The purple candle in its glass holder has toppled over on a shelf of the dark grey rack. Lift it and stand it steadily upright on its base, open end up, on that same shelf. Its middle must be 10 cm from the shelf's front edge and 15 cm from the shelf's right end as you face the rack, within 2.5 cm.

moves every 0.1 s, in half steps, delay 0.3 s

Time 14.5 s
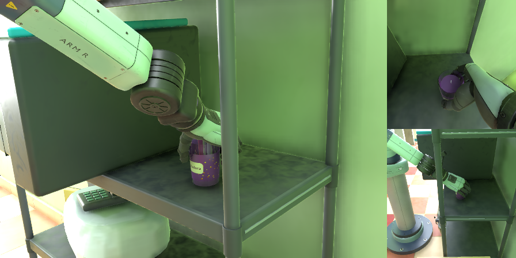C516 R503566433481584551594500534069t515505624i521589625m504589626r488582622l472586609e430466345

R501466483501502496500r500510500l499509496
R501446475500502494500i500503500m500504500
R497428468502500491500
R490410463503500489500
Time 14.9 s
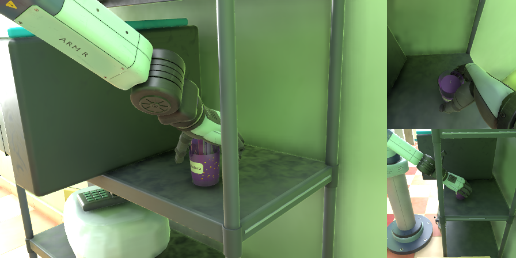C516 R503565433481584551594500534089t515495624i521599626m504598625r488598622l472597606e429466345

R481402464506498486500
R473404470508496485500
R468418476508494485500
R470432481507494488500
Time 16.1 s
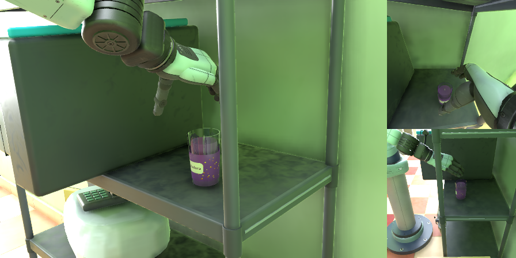C516 R497537423493583555592483537095t515491624i521601626m504602625r488603622l472602604e407456332

hold
hold
hold
hold
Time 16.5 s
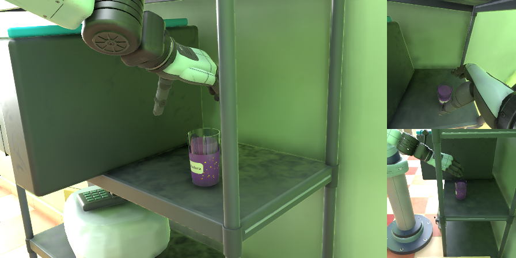C516 R497537423493583556592483537095t515491624i521601626m504602625r488603622l472602604e407457332

hold
hold
hold
hold
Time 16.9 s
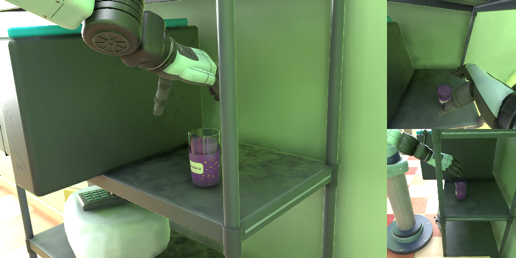C516 R497537423493583556592483537095t515491624i521601626m504602625r488603622l472602604e407457332

done
